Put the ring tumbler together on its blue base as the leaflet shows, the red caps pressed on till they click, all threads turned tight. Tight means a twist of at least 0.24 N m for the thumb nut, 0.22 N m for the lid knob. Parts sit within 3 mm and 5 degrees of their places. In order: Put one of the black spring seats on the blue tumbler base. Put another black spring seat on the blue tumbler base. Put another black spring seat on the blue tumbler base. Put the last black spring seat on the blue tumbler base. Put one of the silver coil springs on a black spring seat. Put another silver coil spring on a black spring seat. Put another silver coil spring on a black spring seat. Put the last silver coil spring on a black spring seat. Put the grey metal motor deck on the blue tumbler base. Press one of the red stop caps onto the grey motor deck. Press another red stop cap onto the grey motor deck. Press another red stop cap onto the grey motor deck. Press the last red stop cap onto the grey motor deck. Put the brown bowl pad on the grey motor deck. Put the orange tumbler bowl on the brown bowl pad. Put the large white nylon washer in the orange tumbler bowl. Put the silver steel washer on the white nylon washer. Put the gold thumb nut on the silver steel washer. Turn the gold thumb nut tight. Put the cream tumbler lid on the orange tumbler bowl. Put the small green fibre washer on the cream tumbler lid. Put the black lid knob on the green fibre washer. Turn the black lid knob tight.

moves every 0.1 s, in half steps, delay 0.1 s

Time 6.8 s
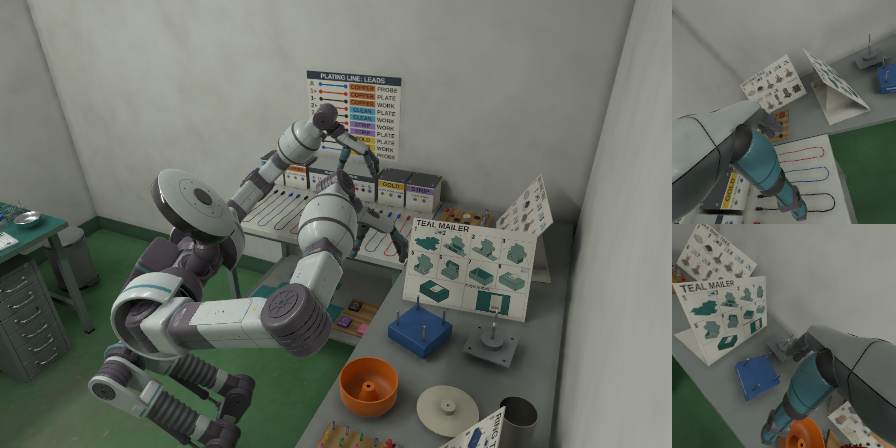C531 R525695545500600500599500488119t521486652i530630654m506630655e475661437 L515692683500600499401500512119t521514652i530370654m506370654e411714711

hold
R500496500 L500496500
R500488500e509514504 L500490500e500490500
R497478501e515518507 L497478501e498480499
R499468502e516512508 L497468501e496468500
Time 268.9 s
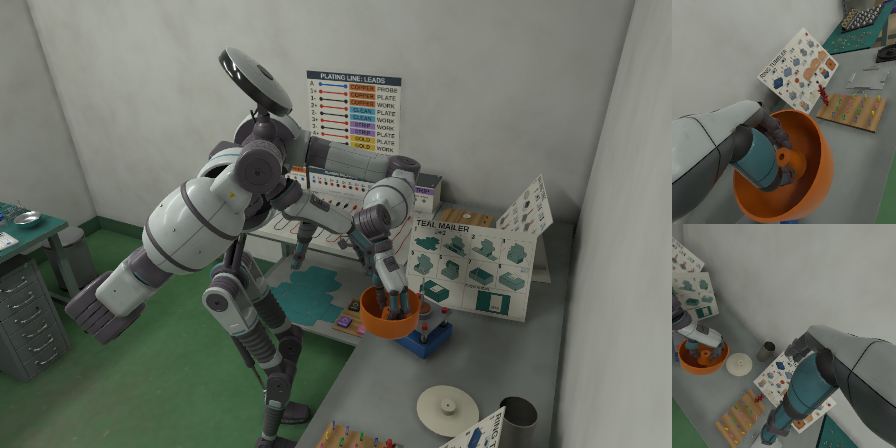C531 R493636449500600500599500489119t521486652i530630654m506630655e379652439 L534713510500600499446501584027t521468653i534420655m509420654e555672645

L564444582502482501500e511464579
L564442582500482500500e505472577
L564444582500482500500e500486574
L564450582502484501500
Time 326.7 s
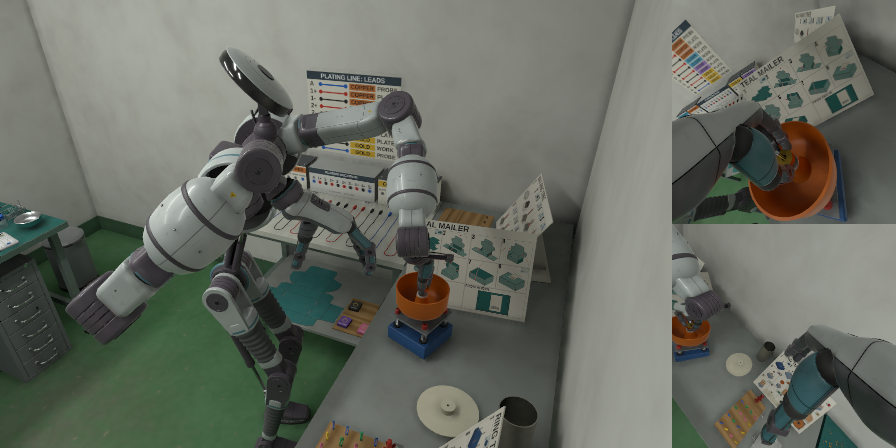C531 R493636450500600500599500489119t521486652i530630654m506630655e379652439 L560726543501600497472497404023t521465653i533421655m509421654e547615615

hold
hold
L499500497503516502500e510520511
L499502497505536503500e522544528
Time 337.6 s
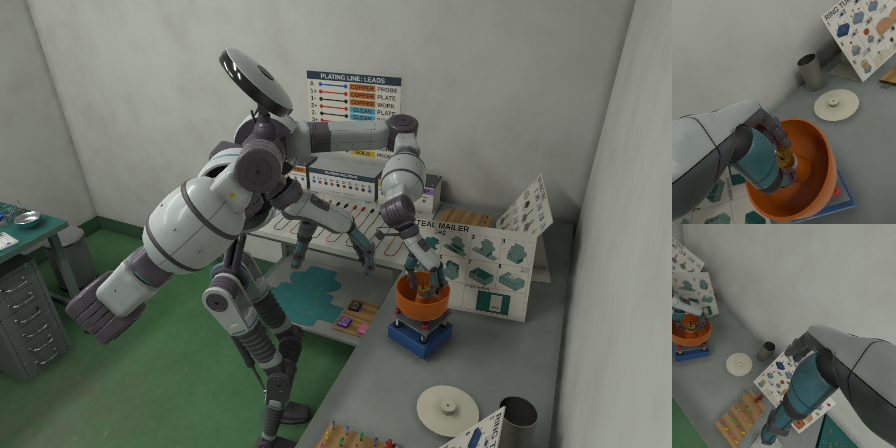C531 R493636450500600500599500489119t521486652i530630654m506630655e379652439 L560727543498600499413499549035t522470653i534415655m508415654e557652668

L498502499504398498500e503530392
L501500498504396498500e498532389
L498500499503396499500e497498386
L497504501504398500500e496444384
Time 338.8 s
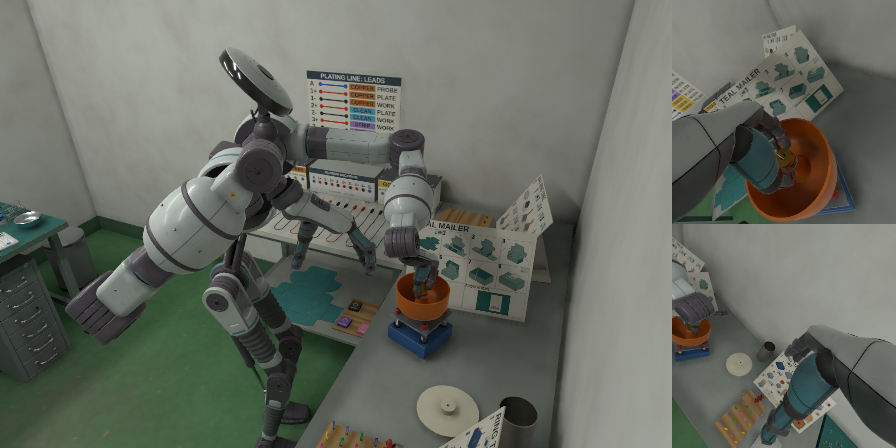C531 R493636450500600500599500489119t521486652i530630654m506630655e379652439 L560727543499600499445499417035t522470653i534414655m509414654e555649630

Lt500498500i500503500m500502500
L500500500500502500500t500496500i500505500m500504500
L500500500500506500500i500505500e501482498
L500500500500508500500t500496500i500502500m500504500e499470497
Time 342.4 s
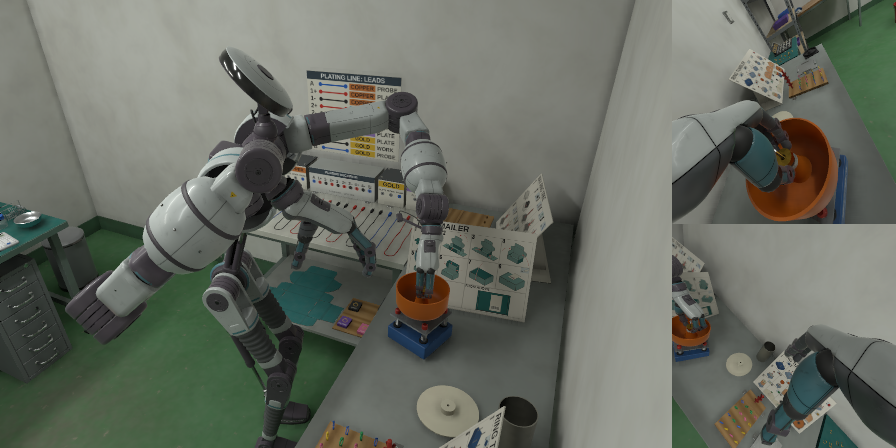C531 R493636450500600500599500489119t521486652i530630654m506630655e379651439 L561727543500600499504501600027t521467653i533419654m508421654e555625672

L496500502500458500500t502501500i500497500m500498500e496474495
L497502501500458500500t502502500i500497500m500497500e504526517
L500500500501456498500m500497500e508564529
L502502501501454498500e508582529
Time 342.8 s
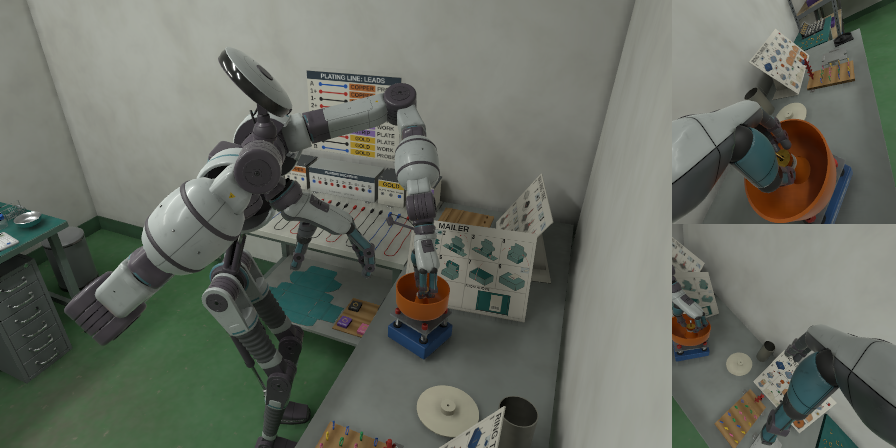C531 R493636449500600500599500489119t521486652i530630654m506630655e379652439 L560727543499600500476500597031t522469653i533416654m509418654e555627674

L503500502499442497500i500499500
L502500501499428497500m500499500
L501498498499416497500
L499500497501408498500t499500500e510536444
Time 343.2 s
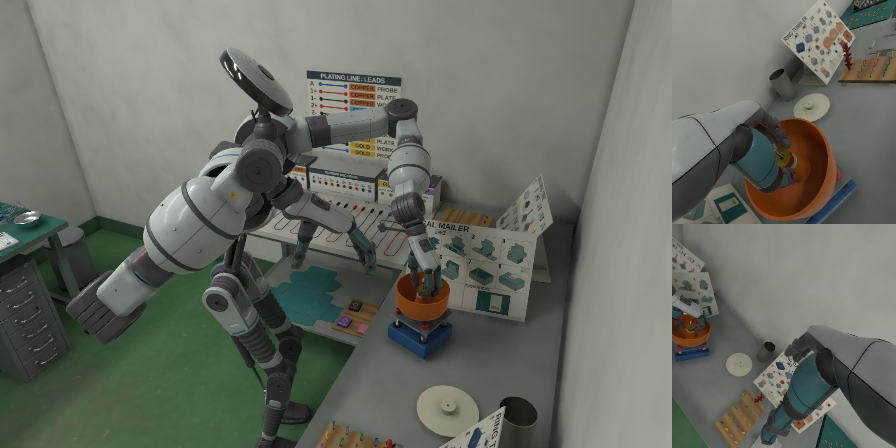C531 R493636450500600500599500489119t521486652i530630654m506630655e379652439 L560727544499600500443500582034t522470653i533415654m509416654e556637676

L499500497501400498500m500499500
L501500498501396498500e508524403
L501502498502396497500i500499500
L501498498502396497500e501512387
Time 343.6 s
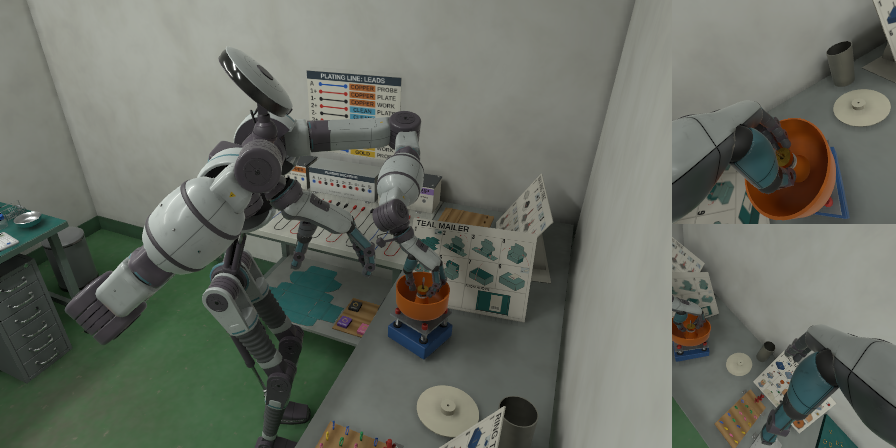C531 R493636449500600500599500489119t521486652i530630654m506630655e379651439 L560727543498600498402498521035t521470653i533415654m509415654e558646658

L499500497504396498500e496516388
L501498498504396498500e492498390
L500500500506398499500e488486397
L503498499506398499500e486502410
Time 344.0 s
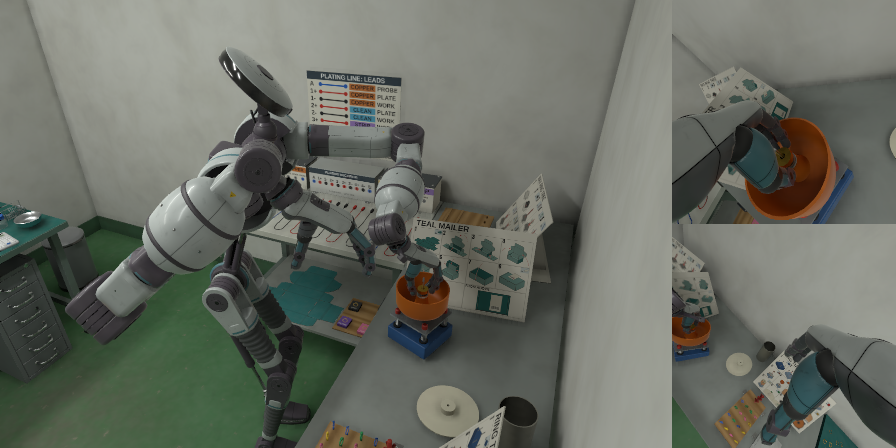C531 R493636449500600500599500489119t521486652i530630654m506630655e379652439 L559728543499600497413497451035t521470653i533414654m509415654e557647638

L503498499504414498500
L500502500503452499500
L502500501503484499500
hold
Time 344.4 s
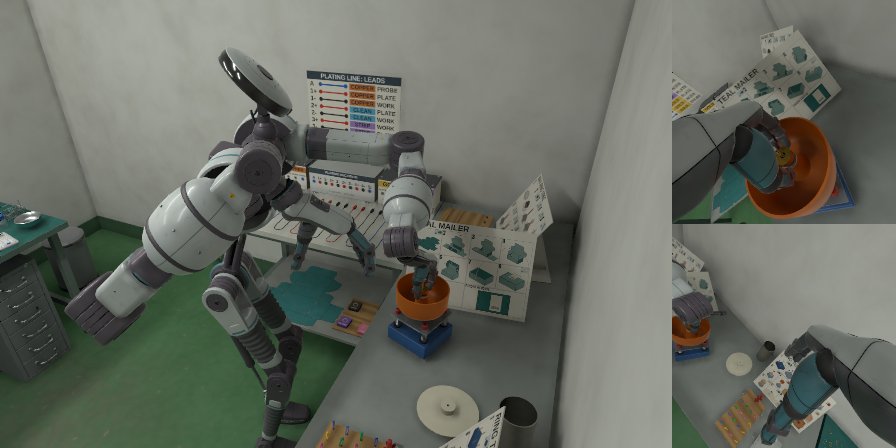C531 R493636449500600500599500489119t521486652i530630654m506630655e379652439 L560727543499600498445498416035t521470653i533414654m509415654e556651630

hold
hold
L500500500501502498500t500498500i500501500e499484497
L500500500500504500500t500495500i500504500m501504500e499474497
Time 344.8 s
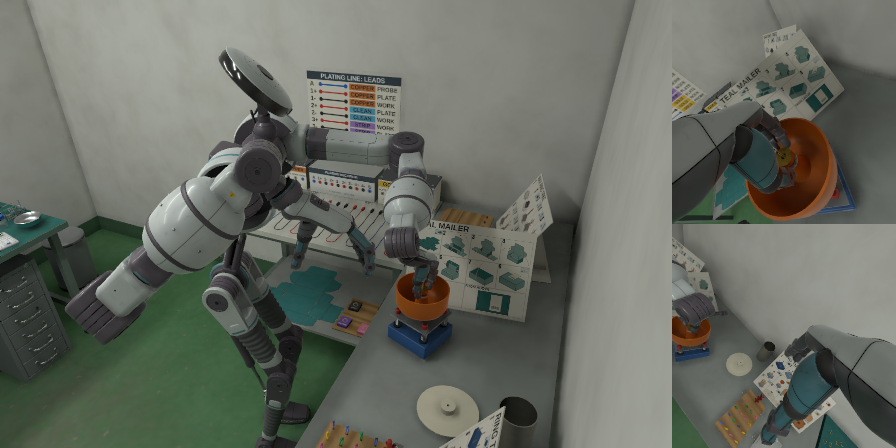C531 R493636449500600500599500489119t521486652i530630654m506630655e379652439 L560728543499600499445499416035t521470653i533414654m509415654e555650630

L500500500500506500500t500495500e501478498
L500500500500506500500t500495500i500504500m500504500
L500500500500510500500t500501500i500504500m500501500
L500498500500512500500t500494498i500503499m500502499
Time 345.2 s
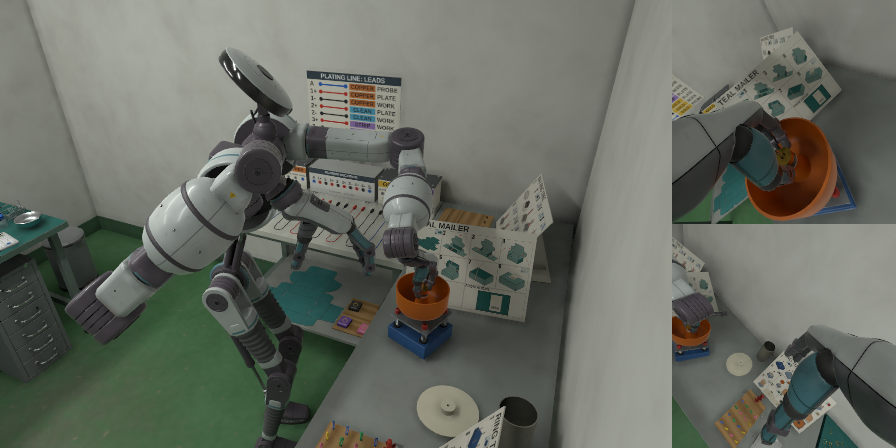C531 R493636449500600500599500489119t521486652i530630654m506630655e379652439 L560728543500600499442499419027t522466653i534418655m509418654e556647630

L500500500500520500500t501481495i499509498m499509497
L500500500500534500500t503471490i498513496m499513495
L502498501498566499500t502477493i498511497m499510496e506462542
L502498501498596499500t502477493i498512496m500511496
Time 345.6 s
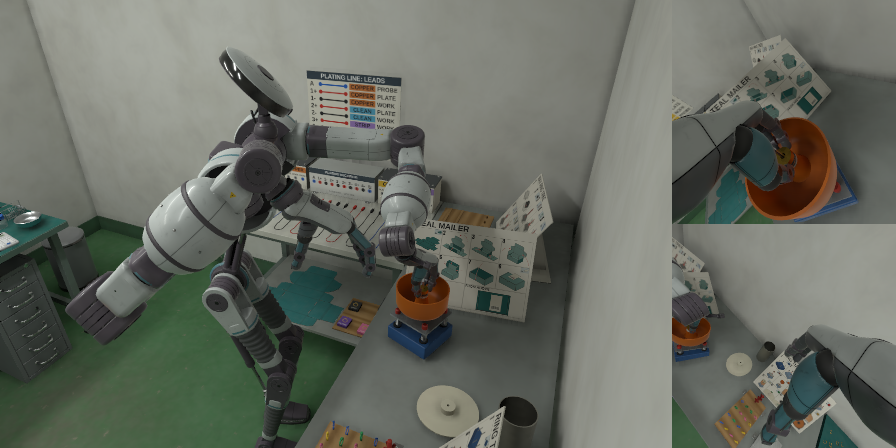C531 R493636449500600500599500489119t521486652i530630654m506630655e379652439 L560728543499600500427500432023t522463653i533419654m509420654e556643634

L502498501498614499500t502475492i499514496e508442588
L502498501499618502500t503473491m500512496
L502498501497618501500t503472490i498515495m499513495e501458613
L501498498497616501500t503473491i498514496
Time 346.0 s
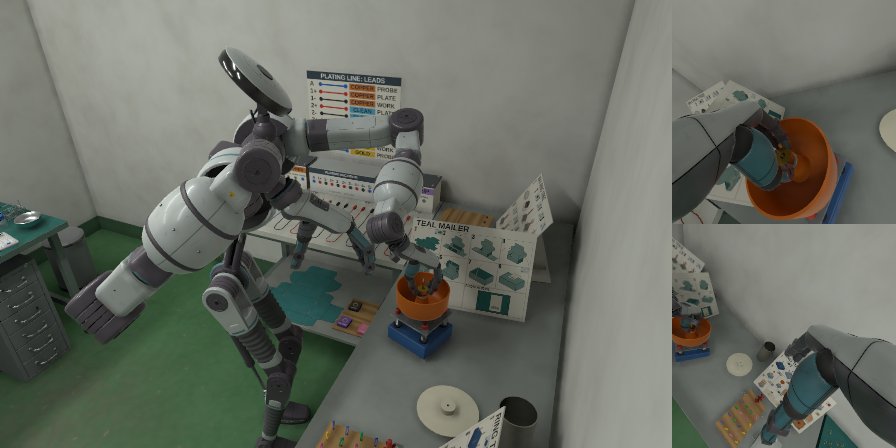C531 R493636450500600500599500489119t521486652i530630654m506630655e379652439 L560728543500600501400500504023t521463653i534419654m509420654e557633653

L501498498497612501500t503474491i498513496m500512495e493472607
L501498498496608502500t503475492m500511496e489470591
L501498498496594502500t503476492i498512496m500510496
L499498497498578503500i498512497
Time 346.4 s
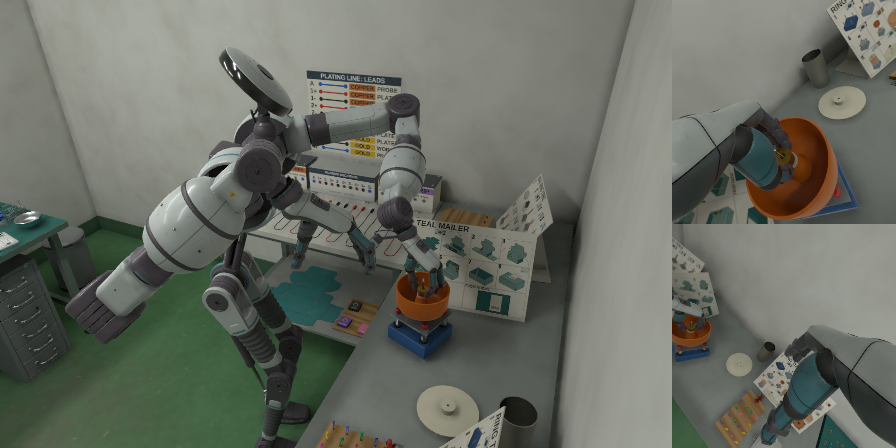C531 R493636450500600500599500489119t521486652i530630654m506630655e379652439 L560728544501600501432500573023t521464653i534419654m509420654e556626669

L498498496498568503500t502477493e490448508
L497498498498562503500
L497498498498550503500i499511497
L499498497499540502500t503478494m500510497
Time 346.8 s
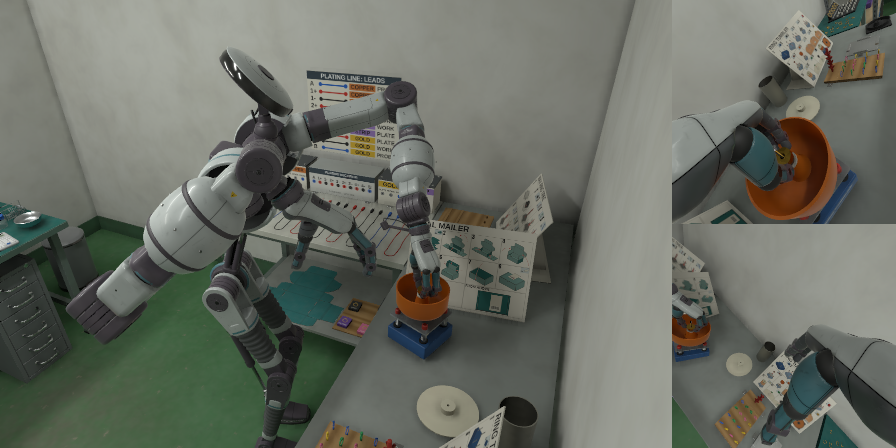C531 R493636450500600500599500489119t521486652i530630654m506630655e379652439 L561727544500600500473500596023t521464653i533419654m508420654e554615668

L498498496499536502500m500509497e501504498
L498498496499536502500t503478494i499510497e511558524
L497498498501538503500t502479494i499509497m500508497e516598541
L497498498501536503500t502480494i499508497m500507497e514608537
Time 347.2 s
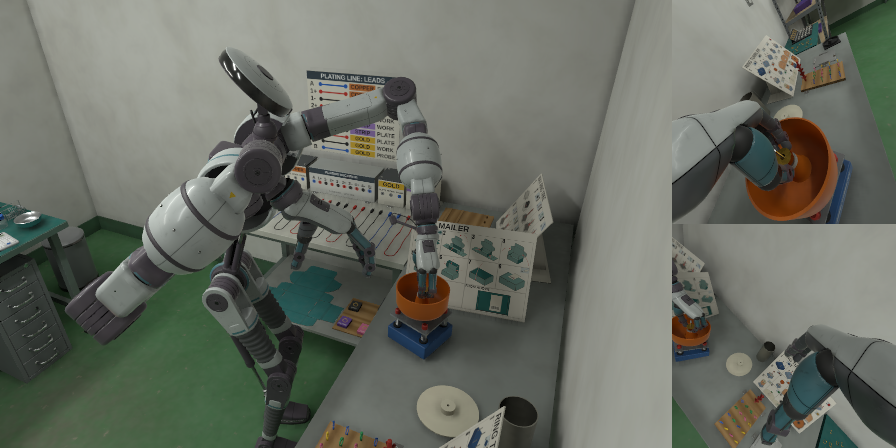C531 R493636449500600500599500489119t521486652i530630654m506630655e379652439 L561727543500600499498501600024t521465653i533420654m509421654e555623671

L497498498499524502500
Lt502481495i499508498
Lt502480494
L495498497502500501500t502479494i499509498
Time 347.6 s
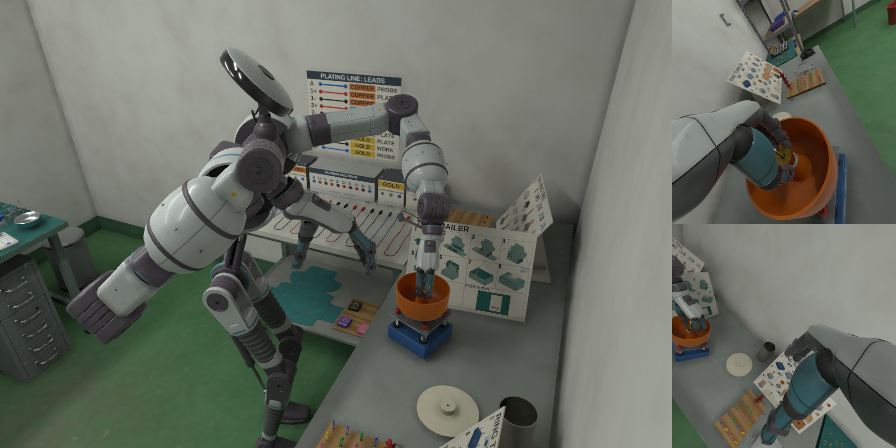C531 R493636450500600500599500489119t521486652i530630654m506630655e379652439 L561727543500600499512501599024t521465653i533420654m509421654e556632674

L497498498
hold
hold
L494498498500496500500t501484496i499507498m500505498
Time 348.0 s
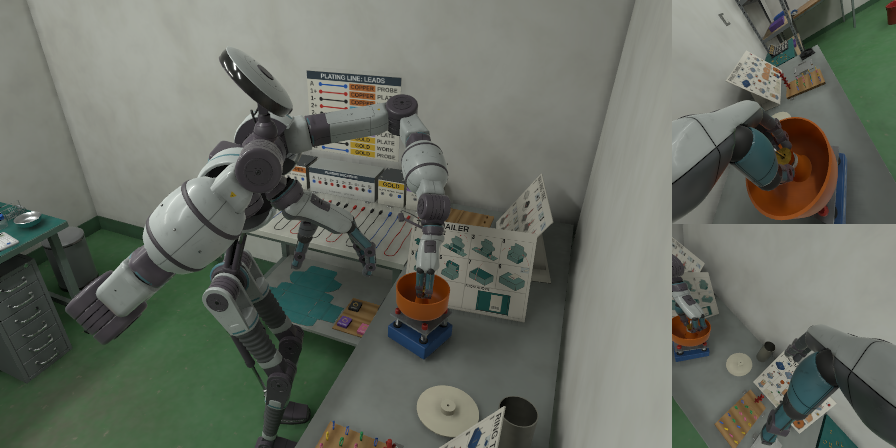C531 R493636450500600500599500489119t521486652i530630654m506630655e379652439 L561727543500600499513501599024t521465653i534420654m509421654e556632674

L494498498500490500500t500494498i500503499m500502499
L495498497502478501500t500501500i500499500m500499500
L497500498502468501500
L496500500502460501500t501500500i500498500m500499500e495456490
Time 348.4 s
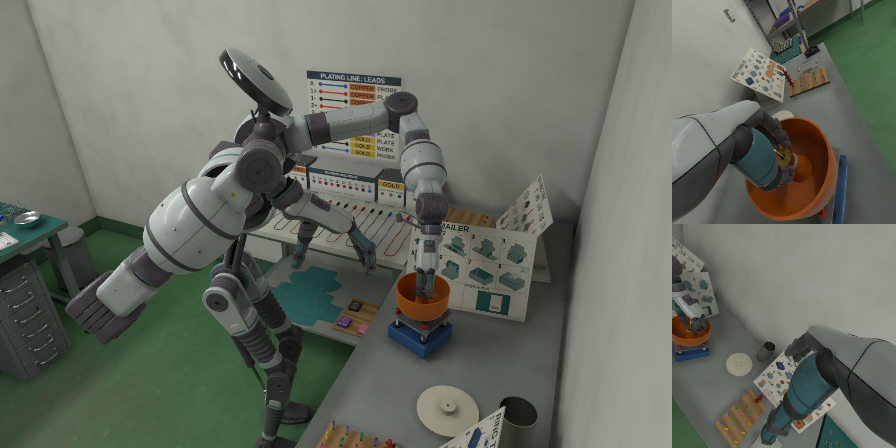C531 R493636450500600500599500489119t521486652i530630654m506630655e379652439 L561727543500600500502500600027t520467653i534420654m509420654e555625672

L494500501500456500500i500498500m500499500e499500509
L497502501500454500500t501501500i500497500m500498500e504546524
L502500501500452500500t501503500i500496500m500496500e507576530
L503502502500444500500i500497500e506584523
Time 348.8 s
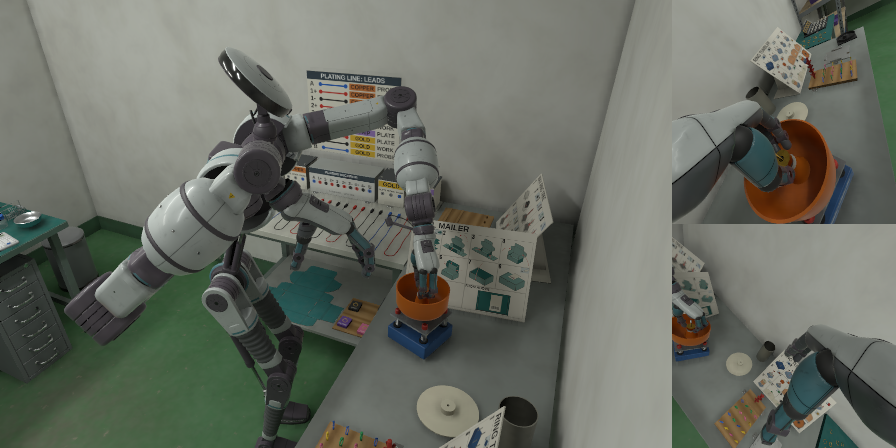C531 R493636449500600500599500489119t521486652i530630654m506630655e379652439 L560727543499600500473500596030t521468653i534417654m509417654e555630675

L501502503501434498500
L503496499499422497500
L499498497501412498500e508540455
L499502497501402498500
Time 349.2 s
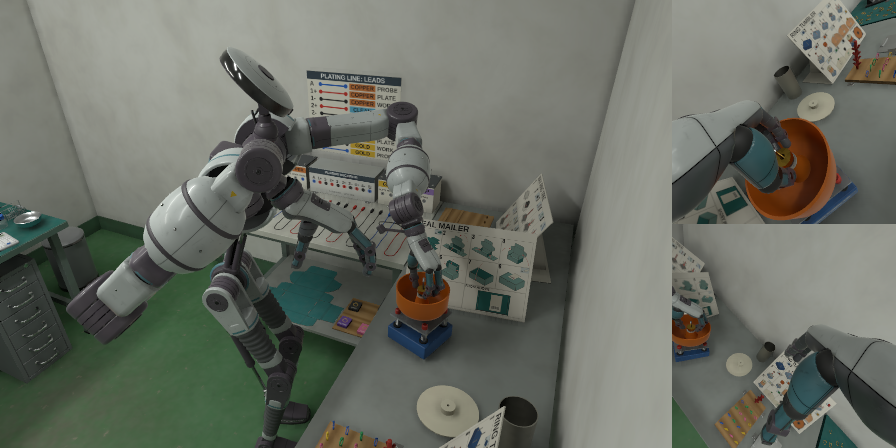C531 R493636450500600500599500489119t521486652i530630654m506630655e379652439 L560727544498600499432500573035t522470653i534415654m509414654e557643674

L501500498502398497500t500499500e511526409
L500502500502396497500
L501500498504396498500e504522391
L501500498504396498500e497514386
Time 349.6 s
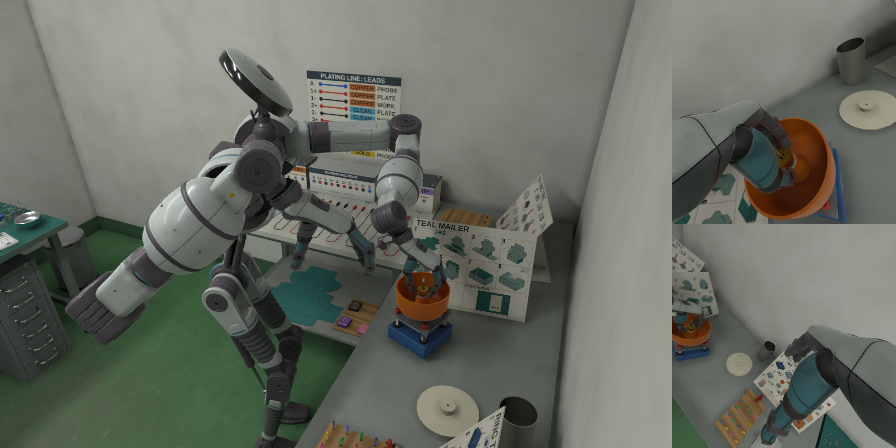C531 R493636449500600500599500489119t521486652i530630654m506630655e380652439 L560728543498600498401498512035t522470653i534415654m509414654e558649656

L501498498504396498500e493498389
L498500499504396498500e490466386
L500500500506396499500e485444390
L502496501506400499500e485468409
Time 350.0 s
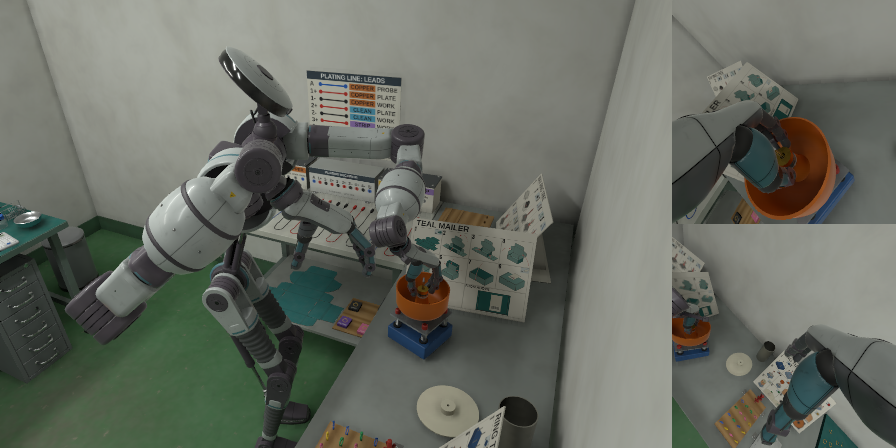C531 R493636450500600500599500489119t521486652i530630654m506630655e379652439 L559728543499600497417498444035t522470653i534414654m509414654e557644635

L502496501506432499500
L499500502503470499500
hold
L501498503
